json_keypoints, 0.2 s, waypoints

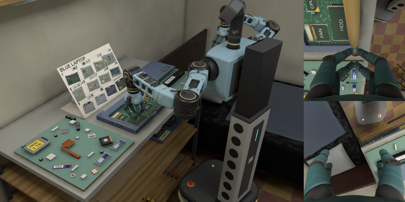R 300 -291 1043, 0 0 -100, 20 98 0, 112, tips 19 -66 131, 19 66 131, -19 66 131, -19 -66 131. L 240 486 927, 0 -2 -100, -97 -26 0, 6, tips 19 12 130, 19 -10 132, -19 -5 130, -19 5 129. Base. Camera -671 1227 1740, 62 -58 -53, -69 -73 0
{"right": {"points": [300.2, -291.2, 1163.0, 287.2, -355.7, 1043.0, 313.2, -226.6, 1043.0], "thumb": [18.6, -65.9, 131.1], "index": [18.6, 65.7, 131.2], "middle": [-18.6, 65.7, 131.2], "ring": [-18.6, -65.7, 131.2]}, "left": {"points": [239.7, 487.9, 1046.8, 227.6, 482.5, 926.9, 252.8, 489.2, 926.8], "thumb": [18.6, 12.0, 130.2], "index": [18.6, -10.3, 131.5], "middle": [-18.6, -5.3, 129.5], "ring": [-18.6, 5.4, 129.4]}, "base": [0.0, 0.0, 0.000]}

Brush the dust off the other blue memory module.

{"right": {"points": [300.0, -291.1, 1163.1, 287.0, -355.6, 1043.1, 313.1, -226.5, 1043.1]}, "left": {"points": [223.5, 548.1, 1035.3, 215.7, 540.5, 915.4, 235.1, 545.7, 915.5], "thumb": [18.6, -0.8, 124.6], "index": [18.6, 9.8, 121.5], "middle": [-18.6, 10.1, 120.9], "ring": [-18.6, -9.9, 120.9]}, "base": [-0.1, 0.1, 0.000]}
